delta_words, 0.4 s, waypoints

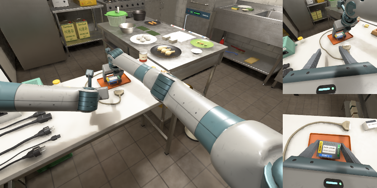R -188 562 826, -25 83 50, 90 0 44, 93. L -222 469 579, -18 52 83, 98 0 21, 78. Camera 584, 0 65 76, 100 0 0

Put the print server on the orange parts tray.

R up 1 away 1 tipaway 0 open 23 L away 1 tipaway 0
